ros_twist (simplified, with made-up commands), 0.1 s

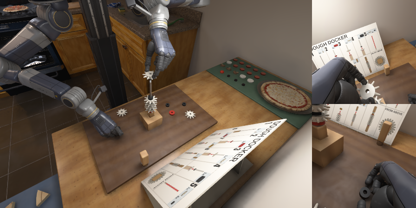R 473 -161 16, -5 40 -91, 99 13 0, 20, tips 16 22 106, 17 71 108, 6 43 74, -10 41 66, -22 40 59. L 522 -7 307, 0 -37 -93, -100 0 0, 17, tips 15 -22 125, 15 -65 126, 6 -44 67, -10 -41 59, -21 -40 53. Base. Camera 878 -225 584, -57 39 -72, 55 84 2

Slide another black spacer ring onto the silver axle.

right_twist: {linear: {x: 0.004, y: 0.003, z: -0.010}, angular: {x: 0.00, y: 0.00, z: 0.00}}
right_gripper: {position: 0.020}
right_thumb: {thumb_x: 0.000, thumb_y: 0.000, thumb_z: 0.000}
right_index: {index_x: 0.000, index_y: 0.000, index_z: 0.000}
right_middle: {middle_x: 0.000, middle_y: 0.000, middle_z: 0.000}
right_ring: {ring_x: 0.000, ring_y: 0.000, ring_z: 0.000}
right_little: {little_x: 0.000, little_y: 0.000, little_z: 0.000}
left_twist: {linear: {x: 0.002, y: -0.001, z: -0.010}, angular: {x: 0.00, y: 0.00, z: 0.00}}
left_gripper: {position: 0.002}
left_thumb: {thumb_x: 0.000, thumb_y: 0.000, thumb_z: 0.000}
left_index: {index_x: 0.000, index_y: 0.000, index_z: 0.000}
left_middle: {middle_x: 0.000, middle_y: 0.000, middle_z: 0.000}
left_ring: {ring_x: 0.000, ring_y: 0.000, ring_z: 0.000}
left_little: {little_x: 0.000, little_y: 0.000, little_z: 0.000}
cmd_vel: {linear: {x: 0.000, y: 0.000}, angular: {z: 0.00}}
